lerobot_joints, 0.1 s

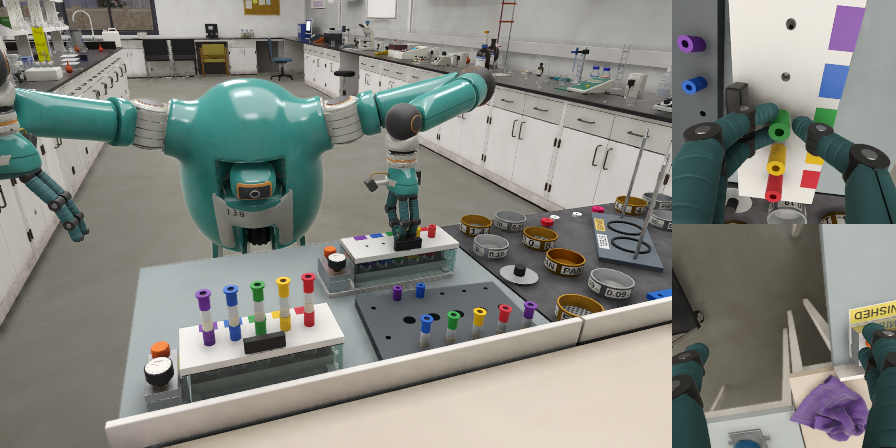R joints 117 76 -66 82 101 -107 -55, 553 -316 237, 1 0 -100, 0 100 0, 126, tips 0 -75 146, 12 74 147, -12 74 147. L joints 112 106 -81 137 -80 81 -112, 367 313 107, 6 2 -100, -98 -20 -6, 12, tips 0 16 145, 12 -13 146, -12 -14 146. Torso joints 389. Camera 1217 45 527, -90 14 -41, 15 99 1
{"right_j1.pos": 117.0, "right_j2.pos": 76.3, "right_j3.pos": -65.7, "right_j4.pos": 82.3, "right_j5.pos": 101.5, "right_j6.pos": -107.3, "right_j7.pos": -54.5, "right_grip.pos": 100, "right_thumb_x.pos": 0.0, "right_thumb_y.pos": -74.9, "right_thumb_z.pos": 145.6, "right_index_x.pos": 11.5, "right_index_y.pos": 73.6, "right_index_z.pos": 146.7, "right_middle_x.pos": -11.5, "right_middle_y.pos": 73.6, "right_middle_z.pos": 146.7, "left_j1.pos": 111.7, "left_j2.pos": 105.9, "left_j3.pos": -80.5, "left_j4.pos": 137.1, "left_j5.pos": -79.9, "left_j6.pos": 80.6, "left_j7.pos": -112.2, "left_grip.pos": 9, "left_thumb_x.pos": 0.0, "left_thumb_y.pos": 15.6, "left_thumb_z.pos": 144.9, "left_index_x.pos": 11.5, "left_index_y.pos": -12.7, "left_index_z.pos": 146.3, "left_middle_x.pos": -11.5, "left_middle_y.pos": -13.6, "left_middle_z.pos": 146.0, "t1.pos": 389.0}

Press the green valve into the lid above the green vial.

{"right_j1.pos": 117.1, "right_j2.pos": 76.2, "right_j3.pos": -65.7, "right_j4.pos": 82.2, "right_j5.pos": 101.4, "right_j6.pos": -107.3, "right_j7.pos": -54.6, "right_grip.pos": 100, "right_thumb_x.pos": 0.0, "right_thumb_y.pos": -74.9, "right_thumb_z.pos": 145.6, "right_index_x.pos": 11.5, "right_index_y.pos": 73.6, "right_index_z.pos": 146.8, "right_middle_x.pos": -11.5, "right_middle_y.pos": 73.6, "right_middle_z.pos": 146.8, "left_j1.pos": 111.6, "left_j2.pos": 105.8, "left_j3.pos": -80.7, "left_j4.pos": 137.0, "left_j5.pos": -80.0, "left_j6.pos": 80.5, "left_j7.pos": -112.2, "left_grip.pos": 18, "left_thumb_x.pos": 0.0, "left_thumb_y.pos": 20.1, "left_thumb_z.pos": 144.9, "left_index_x.pos": 11.5, "left_index_y.pos": -20.9, "left_index_z.pos": 146.2, "left_middle_x.pos": -11.5, "left_middle_y.pos": -19.8, "left_middle_z.pos": 146.0, "t1.pos": 389.0}
